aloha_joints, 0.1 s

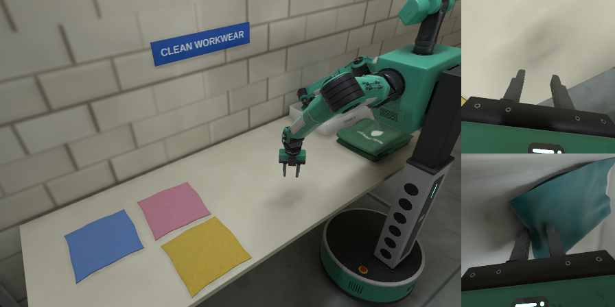R joints 74 1 -122 42 -103 84 -129, 700 -170 29, -1 -61 -80, 0 -80 61, 28. L joints 38 118 -88 131 76 -43 -24, 203 548 162, -1 0 -100, -70 -71 1, 43. Torso joints 756. Base. Camera -519 1326 1025, 69 -44 -58, -57 -82 -5
[0.671, 2.058, -1.527, 2.293, 1.324, -0.742, -0.422, 0.39, 1.293, 0.012, -2.135, 0.729, -1.795, 1.469, -2.254, 0.25, 0.756, 0.000, 0.000, 0.000]

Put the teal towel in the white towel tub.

[0.671, 2.059, -1.528, 2.294, 1.324, -0.741, -0.423, 0.39, 1.303, 0.018, -2.132, 0.751, -1.792, 1.473, -2.244, 0.25, 0.756, 0.000, 0.000, 0.000]
